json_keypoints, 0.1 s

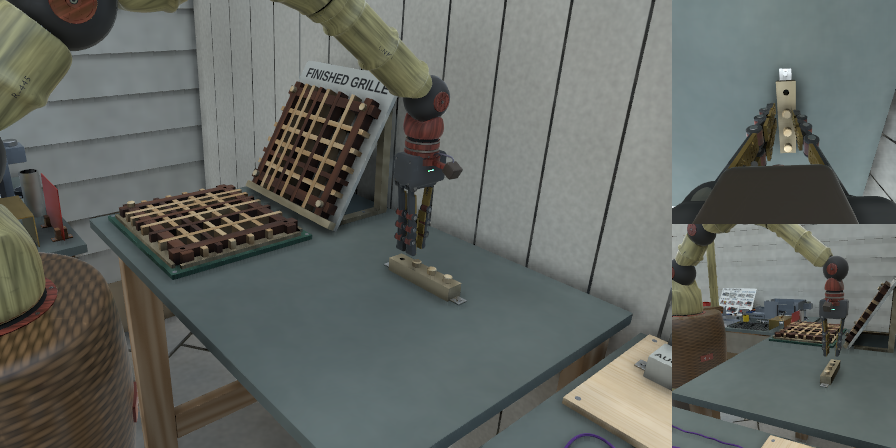R 729 215 933, 0 0 -100, 93 37 0, 26. Base. Camera 277 -703 1386, 28 88 -39, 96 -29 2
{"arm": {"points": [729.2, 214.3, 1052.9, 707.6, 206.2, 932.9, 750.4, 223.1, 932.9]}, "base": [0.0, 0.0, 0.000]}

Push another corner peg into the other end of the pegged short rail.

{"arm": {"points": [735.8, 208.9, 1042.7, 715.2, 200.6, 922.5, 758.1, 217.4, 922.8]}, "base": [0.0, -0.1, 0.000]}
